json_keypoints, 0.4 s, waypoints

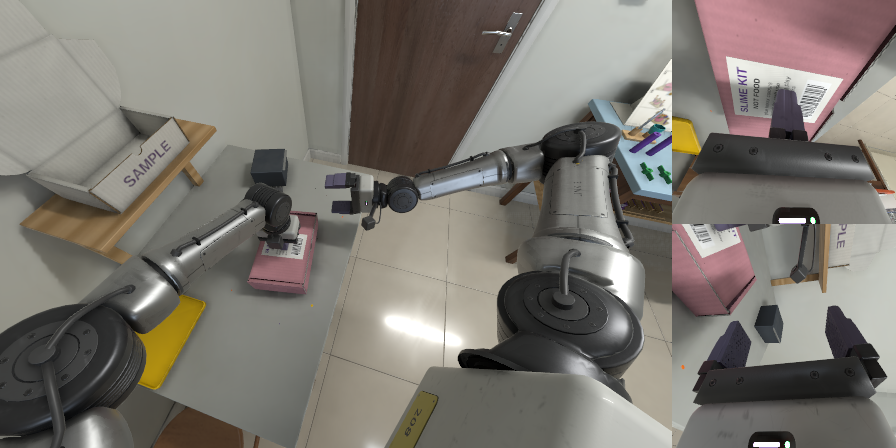R 455 -327 170, 81 58 -14, 11 8 99, 94. L 493 -166 86, 0 0 -100, -81 -59 0, 0. Base. Camera 205 -51 635, 34 -39 -85, -75 -66 0
{"right": {"points": [358.6, -396.0, 187.1, 448.8, -331.7, 113.7, 461.7, -322.1, 226.6]}, "left": {"points": [492.6, -166.4, 206.1, 484.9, -172.2, 86.0, 501.0, -160.3, 86.1]}, "base": [0.0, 0.0, 0.000]}

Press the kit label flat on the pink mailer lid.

{"right": {"points": [358.5, -396.2, 186.9, 448.8, -332.0, 113.5, 461.6, -322.3, 226.4]}, "left": {"points": [468.4, -184.0, 195.9, 460.5, -189.9, 75.9, 476.7, -178.1, 75.9]}, "base": [-0.1, 0.0, 0.000]}
